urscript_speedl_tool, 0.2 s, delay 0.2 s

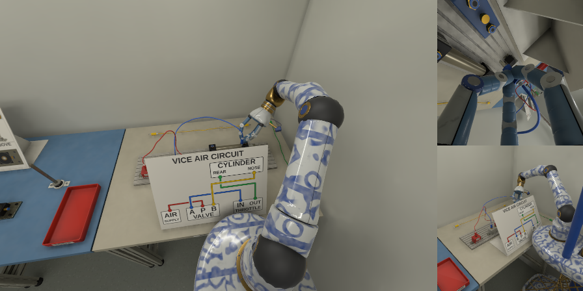R 114 573 522, -57 70 -44, -56 -71 -41, 1, tips 0 -3 144, 10 4 146, -11 4 145. Base. Head -8 50. Camera 736, 0 77 64, 100 0 0

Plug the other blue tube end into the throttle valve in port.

speedl(in_tool([0.000, 0.000, 0.000, 0.00, 0.00, 0.00]), a=5)
rq_move(253)
set_thumb([0.000, 0.000, 0.000])
set_index([0.000, 0.000, 0.000])
set_middle([0.000, 0.000, 0.000])
set_base([0.000, 0.000, 0.00])
set_head([0.00, 0.00])
